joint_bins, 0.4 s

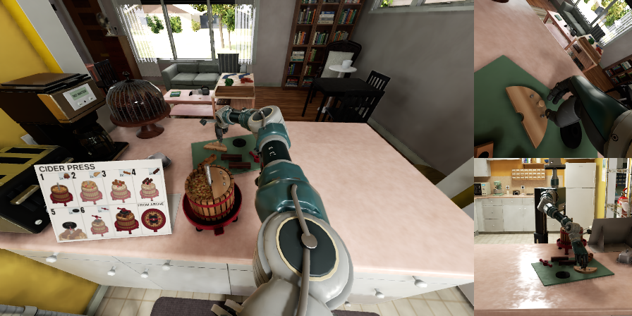R joints 90 67 -119 42 96 -36 25, 556 -701 58, -1 -1 -100, 72 -69 0, 17, tips 15 31 124, 24 64 125, 6 63 125, -10 40 64, -21 39 58. Torso joints 767. Base. Head -61 41. Camera 94 -81 589, 37 -65 -67, -87 -49 0

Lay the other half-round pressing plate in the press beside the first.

136 125 121 137 109 121 160 58 128 128 128 128 128 128 128 128 128 128 128 129 128 128 128 128 128 128 128 128 128
